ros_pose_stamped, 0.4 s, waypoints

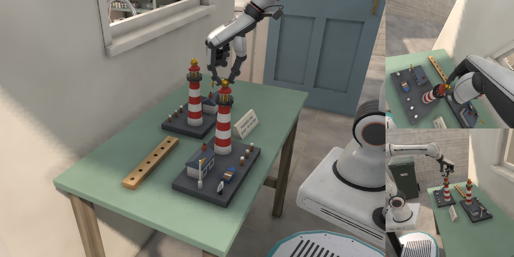R 466 179 288, -2 0 -100, 74 68 -2, 7, tips 17 47 176, 25 87 178, 9 63 99, -14 59 88, -31 58 79. Base. Camera -68 939 666, 57 -64 -51, -76 -65 -2
pose: {position: {x: 0.4663, y: 0.1794, z: 0.2885}, orientation: {x: -0.401, y: -0.916, z: 0.006, w: 0.009}}
gripper: {position: 0.0066}
thumb: {thumb_x: 0.0165, thumb_y: 0.0472, thumb_z: 0.1760}
index: {index_x: 0.0252, index_y: 0.0868, index_z: 0.1780}
middle: {middle_x: 0.0093, middle_y: 0.0633, middle_z: 0.0989}
ring: {ring_x: -0.0142, ring_y: 0.0588, ring_z: 0.0882}
little: {little_x: -0.0311, little_y: 0.0584, little_z: 0.0795}
base: {forward: 0.0000, left: 0.0000, turn_left: 0.000}

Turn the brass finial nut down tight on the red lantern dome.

pose: {position: {x: 0.4659, y: 0.1795, z: 0.2882}, orientation: {x: -0.402, y: -0.916, z: 0.006, w: 0.009}}
gripper: {position: 0.0124}
thumb: {thumb_x: 0.0217, thumb_y: 0.0424, thumb_z: 0.1761}
index: {index_x: 0.0221, index_y: 0.0908, index_z: 0.1778}
middle: {middle_x: 0.0092, middle_y: 0.0632, middle_z: 0.0989}
ring: {ring_x: -0.0143, ring_y: 0.0588, ring_z: 0.0885}
little: {little_x: -0.0305, little_y: 0.0585, little_z: 0.0790}
base: {forward: -0.0001, left: -0.0001, turn_left: 0.000}
